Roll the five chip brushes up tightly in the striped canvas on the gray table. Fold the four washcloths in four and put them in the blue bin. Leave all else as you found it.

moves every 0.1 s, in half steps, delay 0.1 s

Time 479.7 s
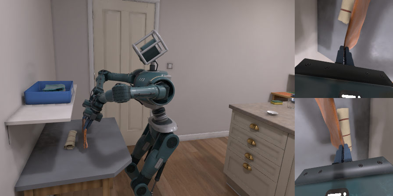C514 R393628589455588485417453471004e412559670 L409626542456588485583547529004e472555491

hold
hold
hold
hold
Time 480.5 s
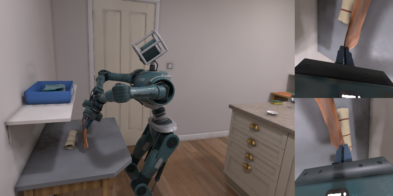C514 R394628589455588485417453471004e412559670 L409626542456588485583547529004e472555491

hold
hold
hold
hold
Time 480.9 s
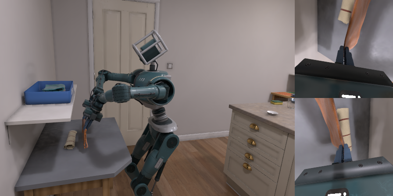C514 R394628589455588485417453471004e412559670 L409626542456588485583547529004e472555491

hold
hold
hold
hold
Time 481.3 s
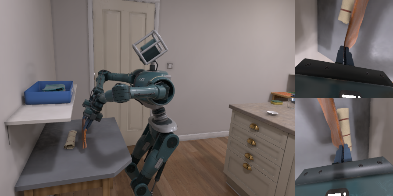C514 R394628589455588485417453471004e412559670 L409626542456588485583547529004e472555491

hold
hold
hold
hold
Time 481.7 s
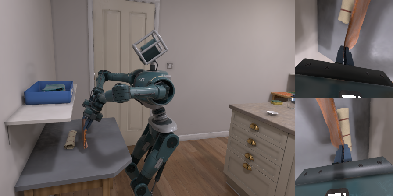C514 R394628589455588485417453471004e412559670 L409626542456588485583547529004e472555491

hold
hold
hold
hold
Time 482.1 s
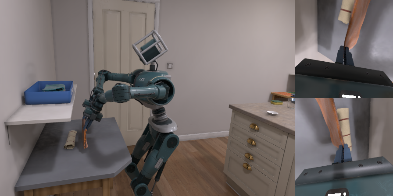C514 R394628589455588485417453471004e412559670 L409626542456588485583547529004e472555491

hold
hold
hold
hold
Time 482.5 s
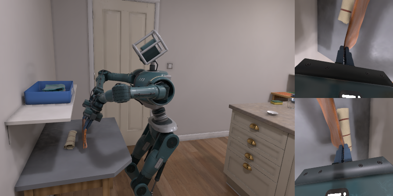C514 R394628589455588485417453471004e412559670 L409626542456588485583547529004e472555491

hold
hold
R500502500
R507506503 L506504502
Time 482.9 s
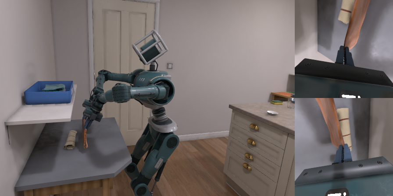C514 R394628589455588485417453471004e412559670 L409626542456588485583547529004e472555491

R515510506 L513510505
R517512507 L519512506
R517512505 L519512506
R523512508 L523512508
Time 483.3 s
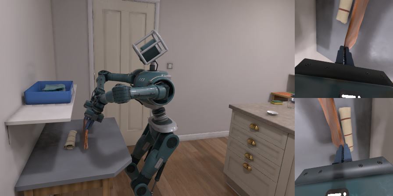C514 R396629590455588485417453471004e412560671 L412628543456588485583547529004e472556491

R530514511 L530514511
R534514512 L534514512
R534516512 L532516511
R528516510 L528516510
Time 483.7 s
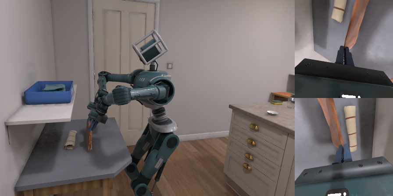C514 R402632592455588485417453471004e412562672 L418631545455588485583547529004e473557490

R523516508 L525516508
R521516507 L523516508
R523516508 L521516507
R519516506 L519516506e497502501
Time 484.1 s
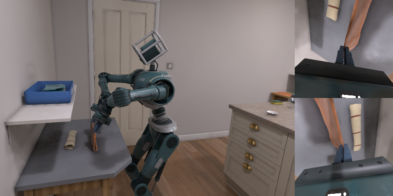C514 R407636594455588485417453471004e412564672 L423634547456588485583547529004e473560490

R517518507 L516518504
R515518506e500506496 L515518506
R513516505 L515516506
R508510501 L509510504
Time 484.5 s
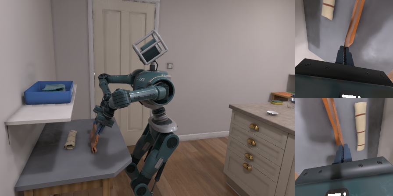C514 R411640596455588485417453471004e412567672 L427638548456588485583547529004e472562491

hold
hold
hold
hold
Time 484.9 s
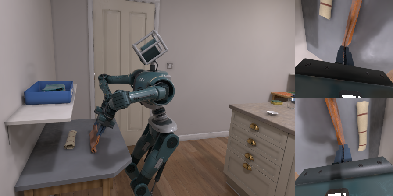C514 R412641596455588485417453471004e412567671 L428639549456588485584547529004e472563491

hold
hold
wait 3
R499484502501500498500 L499484497501500498500
R497468501502500496500 L499468497502500496500
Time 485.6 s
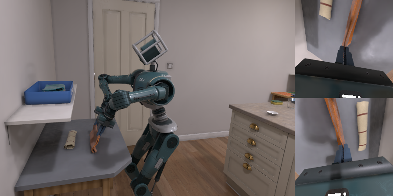C514 R412641596456588485417453471004e412567671 L428639549456588485584547529004e472563491

R498460499502500496500 L498460499502500496500
R502460501502500494500 L502460501501500494500
R517456505504500486500 L517458505504500486500
R536456513508500477500 L536456513507500479500
